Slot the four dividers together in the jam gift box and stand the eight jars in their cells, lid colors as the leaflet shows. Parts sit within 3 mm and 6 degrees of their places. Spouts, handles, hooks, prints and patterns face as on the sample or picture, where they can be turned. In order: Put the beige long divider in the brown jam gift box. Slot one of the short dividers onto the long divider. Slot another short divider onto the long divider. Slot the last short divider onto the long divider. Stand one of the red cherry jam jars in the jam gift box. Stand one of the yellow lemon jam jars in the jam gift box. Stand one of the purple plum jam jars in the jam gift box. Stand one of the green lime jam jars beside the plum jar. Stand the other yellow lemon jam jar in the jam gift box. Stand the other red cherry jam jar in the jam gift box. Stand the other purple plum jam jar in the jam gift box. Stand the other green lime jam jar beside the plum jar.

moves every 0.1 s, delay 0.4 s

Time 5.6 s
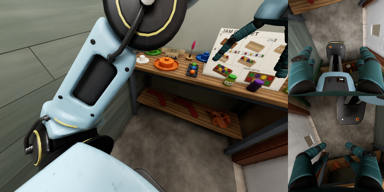C546 R579552234500600500423500564045t519469631i519530631m481530631r481470631e581505158 L569528312500600500577500436112t519566631i519434631m481434631r481566631e501504294 E540545

R499471500e499472500 L499471500e502475499
R499468500e499471501 L499468500e505475498
R499469500e499471501 L499469500e504475498
R499470500e499471500 L499469499e503475499
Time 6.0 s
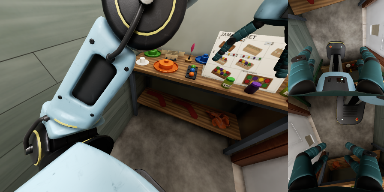C546 R579552234500600500423500564045t519469631i519530631m481530631r481470631e581505158 L568528312500600500577500436112t519566631i519434631m481434631r481566631e501504294 E540545

R499472500e499472500 L499471500e501473500
R499472500e500472500 L499472500e500472500
R498472499e500472500 L498473500e500471500
R498473499e500472500 L499474500e499471500
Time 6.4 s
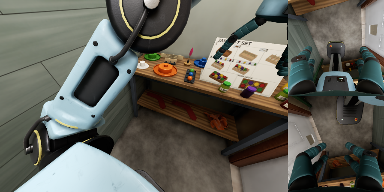C546 R579550234500600500423500564045t519469631i519530631m481530631r481470631e581505158 L569526312500600500577500436112t519566631i519434631m481434631r481566631e502505294 E540545

R499473499e500472500 L499473499e499471500
R499472500e500471500 L499472499e500471500
R499471500e500471500 L499471499e501472500
R499472500e500471500 L498472500e500471500
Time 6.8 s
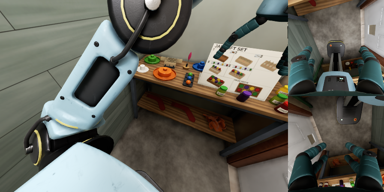C546 R579550234500600500423500564045t519469631i519530631m481530631r481470631e581505158 L569526312500600500577500436112t519566631i519434631m481434631r481566631e502505294 E540545

R499472500e499472500 L498472500e500472500
R499473500e500472500 L498473500e500472500
R499474500e500473500 L499474500e500472500
R499474499e500472500 L499473500e500472500
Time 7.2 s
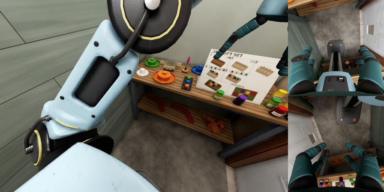C546 R579550234500600500423500564045t519469631i519530631m481530631r481470631e581505158 L569526311500600500577500436112t519566631i519434631m481434631r481566631e502505294 E540545

R499473499e500472500 L499472499e500472500
R498473499e500472500 L499473499e499471500
R498473500e500472500 L499473499e499471500
R498472500e499471500 L498472500e500472500
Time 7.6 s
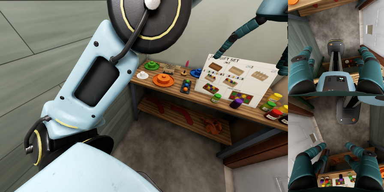C546 R579550234500600500423500564045t519469631i519530631m481530631r481470631e581505158 L569526312500600500577500436112t519566631i519434631m481434631r481566631e502505294 E540545

R499472500e499472500 L498472500e501472499
R499473500e500473500 L498473500e500473500
R499474499e500473500 L499475499e499472500
R499473499e500472500 L499473499e500472500
